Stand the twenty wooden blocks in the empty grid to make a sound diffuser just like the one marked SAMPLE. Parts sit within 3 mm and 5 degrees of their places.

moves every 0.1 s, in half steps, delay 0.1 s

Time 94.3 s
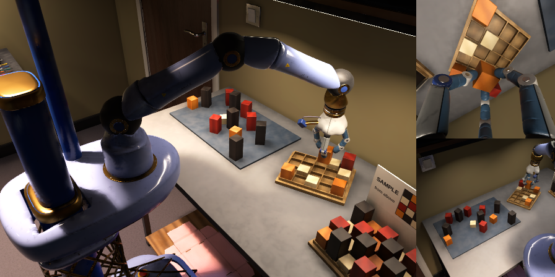C534 R592670478505599511549487586037t500475645i525513646m476513646e512584462

R508524488500500497500
R503510497
Ri484495494
R500500500
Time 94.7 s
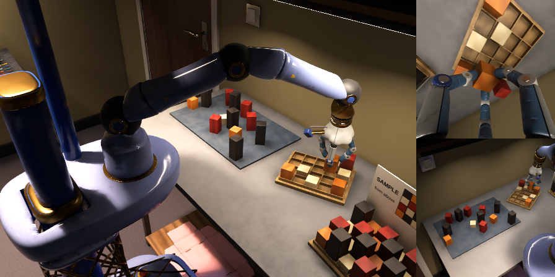C534 R595675474506599512548487587037t500475645i525513646m476513646e514588460

hold
hold
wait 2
R499514502503500500500
R499530502
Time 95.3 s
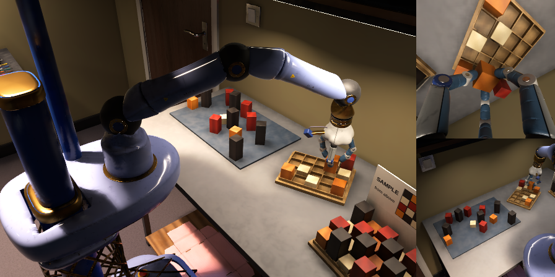C534 R595675474507599512548487586037t500475645i525513646m476513646e514588460

R500538500503500500500m515495494
R500536500
R500532500
R500524500
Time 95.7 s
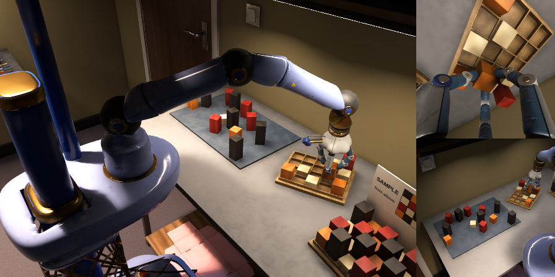C534 R595683474506599513548485586037t500475645i525513646m476513646e516591459

R500516500t500506498
R500510500
R500508500
R500508500
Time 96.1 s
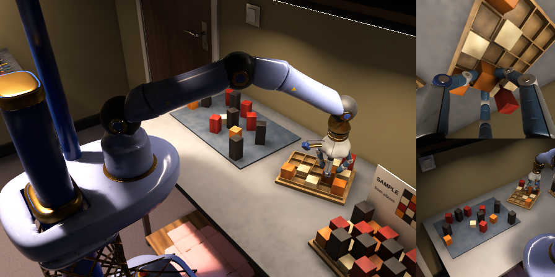C534 R595687474506599513548485586037t500475645i525513646m476513646e517593459

R500512500
R500512500
R498508499i483495494
hold
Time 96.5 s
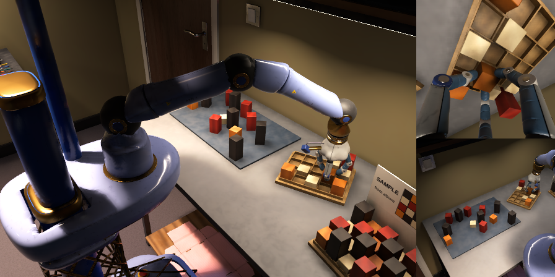C534 R595689474506599513548485586037t500475645i525513646m476513646e517595459

hold
R500502500t500504498i487496495m511496496
Rt500501500i496499499m504499499
Rt500499500i501500500m499500500
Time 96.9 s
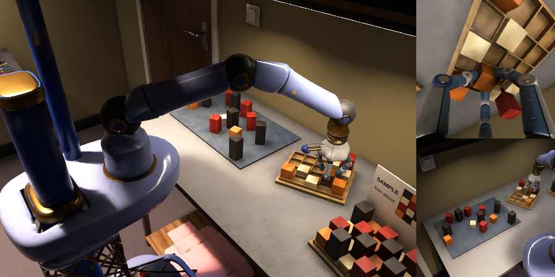C534 R595690474507599514548485586037t500476645i525513646m476513646e517595459

Rt500498500m499501500
Rt500498500i501501500m499501500
Rt500497500i502501500m499501500
R500498500t500494501i505503500m496503500
R500490500t500493501i505504500m495504500
R500470500t500493501
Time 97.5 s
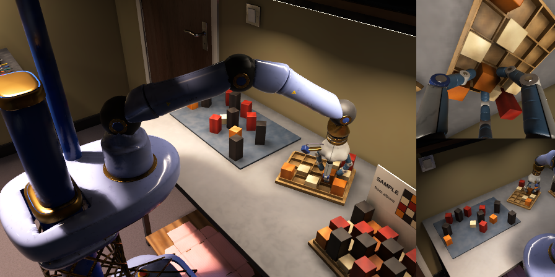C534 R595690474506599513548485586047t500470646i529515647m472515646e517595459

R498452506i501502500
R486442525
R471444549
R459460571501500498500
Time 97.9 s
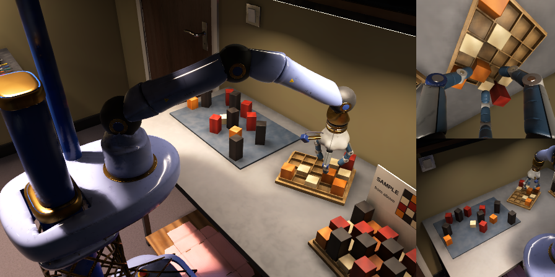C534 R593679478507599513548485586055t500465646i531518647m469518647e515589460

R453480584501502498500
R449490591503502500500
R447492591503502500500
R448492590
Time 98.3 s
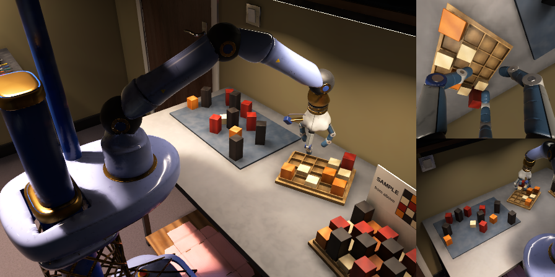C534 R582675497508599515549483585055t500465646i531518647m469518647e508578468

R449492588501502498500
R449492591503502500500
R448492590503502500500
R448492590503502500500
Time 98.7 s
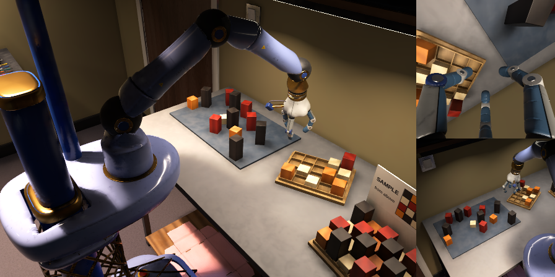C534 R571673517509598516550481584056t500465646i531518647m469518647e501572477

R448492590501502498500
R449492588501502498500
R448492590503502500500
R449492591503502500500
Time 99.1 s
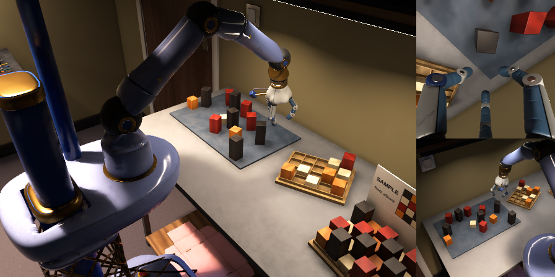C534 R559672537511598517552480583056t500465646i531518647m469518647e494569487

R451492590
R448492590503502497500
R448492590
R448492590504502498500
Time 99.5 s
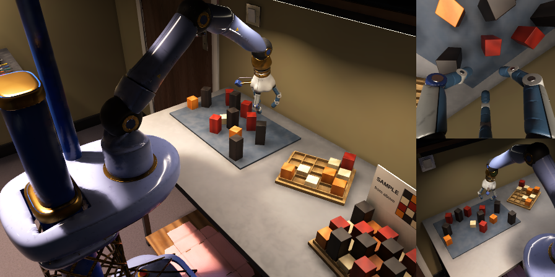C534 R548670557512598518553478582056t500465646i531518647m469518647e488569497

R449494591
R448494590
R448492590504502498500
R448492590
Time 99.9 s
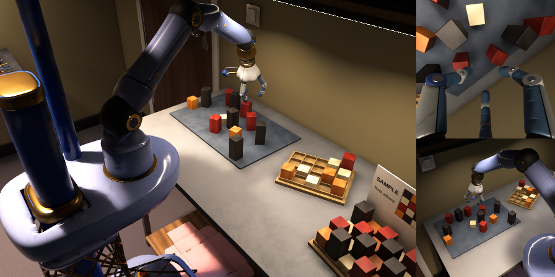C534 R536668576513597520554477581056t500465646i531518647m469518647e482572507

R451494587503502497500
R456500578
R463506566
R477518541503500500500
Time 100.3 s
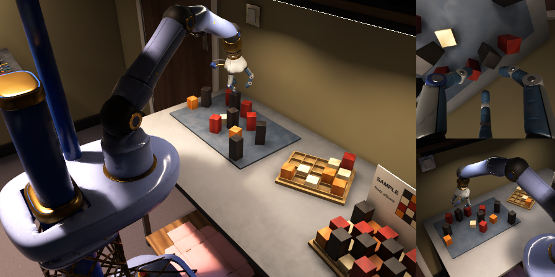C534 R526668593514597521554475580056t500465646i531518647m469518647e476578516

R489526519
R496518507
hold
R500500500
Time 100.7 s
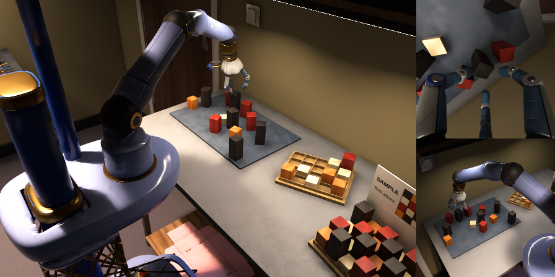C534 R523672599515597521555474580056t500465646i531518647m469518647e475583520

hold
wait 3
R500522500
R502542501
R502546501
